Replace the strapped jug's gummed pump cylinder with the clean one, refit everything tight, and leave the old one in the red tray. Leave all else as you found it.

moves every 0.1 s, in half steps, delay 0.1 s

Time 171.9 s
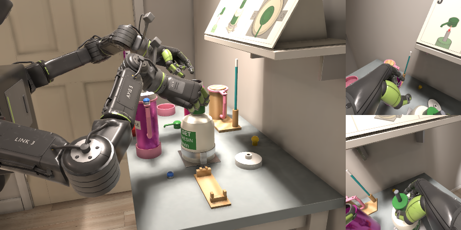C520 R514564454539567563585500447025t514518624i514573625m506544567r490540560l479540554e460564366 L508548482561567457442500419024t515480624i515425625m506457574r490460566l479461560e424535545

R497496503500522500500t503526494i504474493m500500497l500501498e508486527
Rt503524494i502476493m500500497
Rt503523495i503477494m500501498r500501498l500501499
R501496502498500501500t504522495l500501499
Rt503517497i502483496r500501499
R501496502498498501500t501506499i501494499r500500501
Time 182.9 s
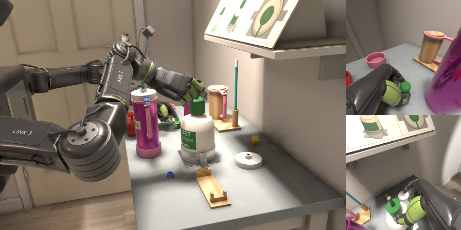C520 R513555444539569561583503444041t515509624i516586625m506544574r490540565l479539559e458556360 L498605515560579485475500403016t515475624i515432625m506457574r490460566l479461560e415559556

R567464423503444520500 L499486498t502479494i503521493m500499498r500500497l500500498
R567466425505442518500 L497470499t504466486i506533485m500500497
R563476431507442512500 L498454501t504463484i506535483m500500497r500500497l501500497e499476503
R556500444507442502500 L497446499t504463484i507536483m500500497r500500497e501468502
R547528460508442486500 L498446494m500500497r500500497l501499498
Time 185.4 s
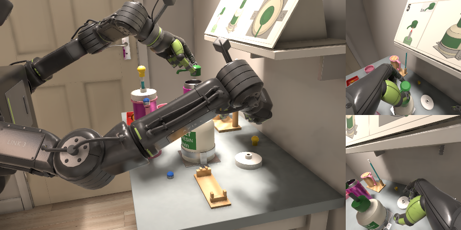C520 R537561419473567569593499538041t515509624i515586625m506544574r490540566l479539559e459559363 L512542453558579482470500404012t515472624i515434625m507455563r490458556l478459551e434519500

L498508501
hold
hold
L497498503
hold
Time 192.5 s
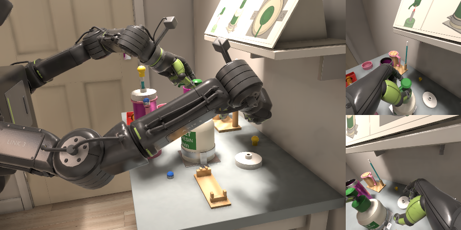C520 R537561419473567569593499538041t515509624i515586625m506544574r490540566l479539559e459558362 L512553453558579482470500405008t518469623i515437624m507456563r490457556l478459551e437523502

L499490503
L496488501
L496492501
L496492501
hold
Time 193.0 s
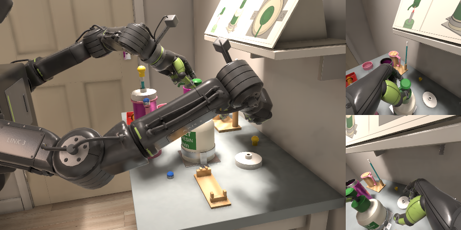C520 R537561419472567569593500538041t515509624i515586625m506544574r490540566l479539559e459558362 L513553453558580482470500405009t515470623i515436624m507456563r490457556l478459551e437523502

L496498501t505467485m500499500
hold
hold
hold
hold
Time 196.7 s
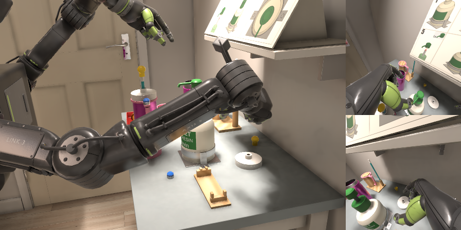C520 R537561419473567569593500538041t515509624i515586625m506544574r490540566l479539559e459558362 L494520459558580482470500405039t515491624i515415626m507457574r490460566l478461559e421499508

hold
hold
hold
hold
L496498501
done
